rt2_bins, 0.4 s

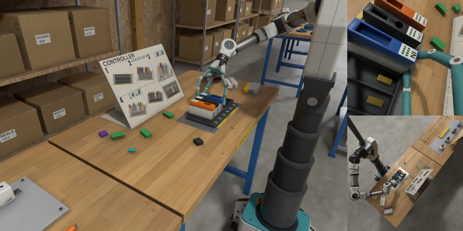R 444 15 927, 4 74 -68, 100 -3 2, 87, tips 0 -107 194, 20 13 200, -15 13 199. Base. Camera -15 967 1398, 48 -74 -48, -83 -55 2

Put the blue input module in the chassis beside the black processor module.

0 128 128 121 128 128 128 149 128 128 128 128 128 128 128 128 128 128 128 128
